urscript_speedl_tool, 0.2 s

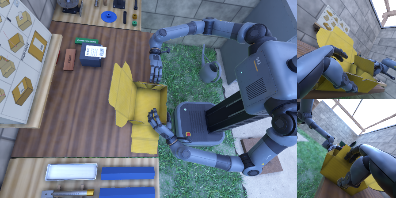R 168 799 464, -6 76 -65, 3 -65 -76, 62, tips 17 8 124, 27 86 125, 6 86 125, -16 86 121. L 199 810 260, -8 13 99, 89 45 2, 86, tips 17 4 124, 28 -97 125, 6 -98 125, -17 -98 121. Base. Camera 1636, 15 91 38, 99 -16 0

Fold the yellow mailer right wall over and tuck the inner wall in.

speedl(in_tool([0.006, 0.002, 0.024, 0.63, -0.03, -0.04]), a=5) # right
rq_move(91) # right
set_thumb([0.000, 0.000, 0.000]) # right
set_index([0.000, 0.000, 0.000]) # right
set_middle([0.000, 0.000, 0.000]) # right
set_ring([0.000, 0.000, 0.000]) # right
speedl(in_tool([0.000, 0.000, 0.000, 0.00, 0.00, 0.00]), a=5) # left
rq_move(26) # left
set_thumb([0.000, 0.000, 0.000]) # left
set_index([0.000, 0.000, 0.000]) # left
set_middle([0.000, 0.000, 0.000]) # left
set_ring([0.000, 0.000, 0.000]) # left
set_base([0.000, 0.000, 0.00])
